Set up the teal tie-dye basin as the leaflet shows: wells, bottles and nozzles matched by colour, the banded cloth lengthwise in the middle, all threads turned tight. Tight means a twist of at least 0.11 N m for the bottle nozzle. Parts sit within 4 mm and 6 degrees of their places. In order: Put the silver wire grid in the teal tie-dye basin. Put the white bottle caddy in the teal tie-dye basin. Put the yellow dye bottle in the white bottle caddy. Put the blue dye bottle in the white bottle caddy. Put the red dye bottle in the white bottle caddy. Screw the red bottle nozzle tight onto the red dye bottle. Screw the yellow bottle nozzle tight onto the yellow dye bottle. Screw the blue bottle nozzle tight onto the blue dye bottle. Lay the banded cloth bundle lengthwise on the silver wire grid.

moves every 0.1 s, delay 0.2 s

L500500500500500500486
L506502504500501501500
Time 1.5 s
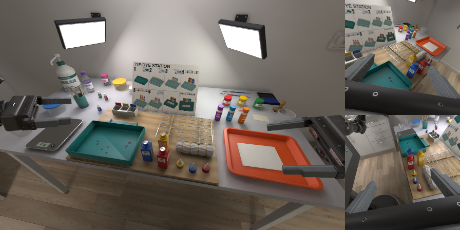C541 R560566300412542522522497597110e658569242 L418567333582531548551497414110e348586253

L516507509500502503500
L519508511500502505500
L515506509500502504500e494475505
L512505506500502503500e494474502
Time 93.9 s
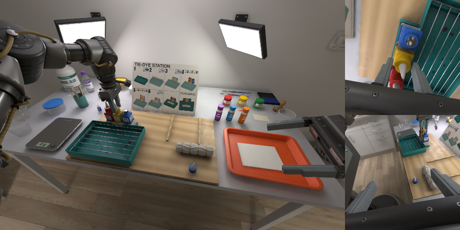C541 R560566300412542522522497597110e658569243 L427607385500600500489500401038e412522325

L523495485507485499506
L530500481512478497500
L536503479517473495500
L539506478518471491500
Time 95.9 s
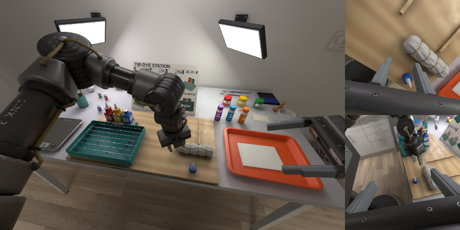C541 R560566300412542522522497597110e658569243 L506618333510598514592486537044e443528330

L524506481495489503500
L513503490
L503501497500499500500
hold
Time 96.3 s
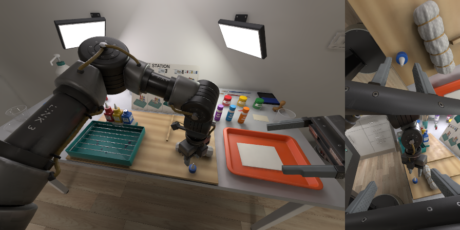C541 R560566300412542522522497597110e658569243 L519622322500600500576500565044e463530327

hold
L500511500
L500522499
L500526499
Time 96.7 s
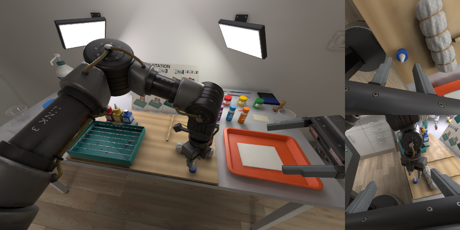C541 R560566300412542522522497597110e658569243 L520622321500600500575500566044e464531327

L500524500
L500519500
L500512500
L499507500
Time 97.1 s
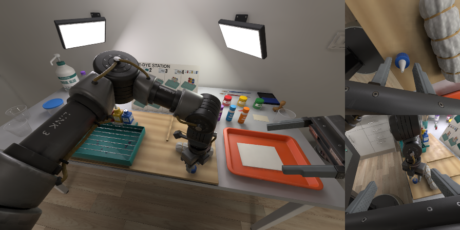C541 R560566300412542522522497597110e658569243 L520632321500600500575500566044e466538328

L499504500
hold
hold
L500500500500500499471
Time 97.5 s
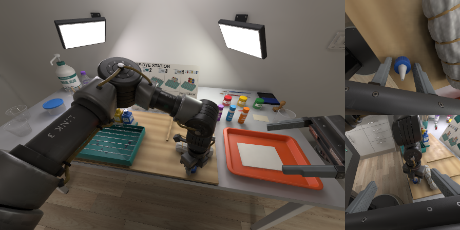C541 R560566300412542522522497597110e658569243 L520636321500600500575500566044e466541328

hold
L500500500500500500500
hold
hold
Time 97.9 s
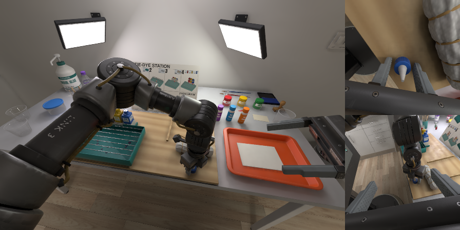C541 R560566300412542522522497597110e658569243 L520636321500600500575500566037e465542329

hold
hold
hold
L500493500
L499487501
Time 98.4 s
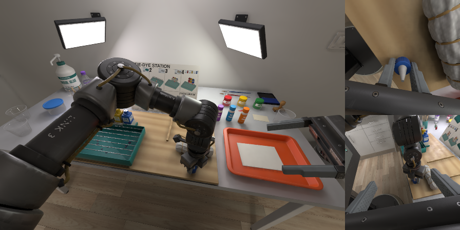C541 R560566300412542522522497597110e658569243 L520636321500600500575500566030e466542329

L495483504501497499500
L491481508502494498500
L485481514504487495500
L478482520506480493500e464486506
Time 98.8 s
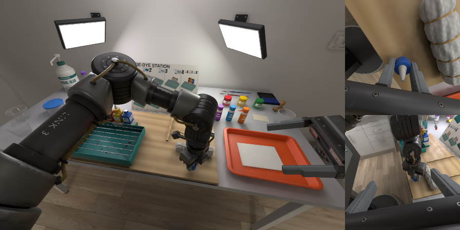C541 R560566300412542522522497597110e658569243 L519631322501600501573498568030e463538329

L472483526509474489500
L468483531511470486500
L466484533512468484500
L464485534511468484500
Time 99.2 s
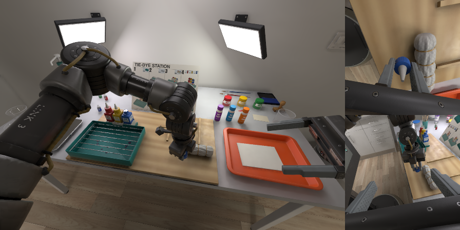C541 R560566300412542522522497597110e658569242 L509623331512598515546481587030e448533331

L462485535509468485500
L460485536507466486500
L458485535502466488500e461495492
L457485535497465489500e463492490
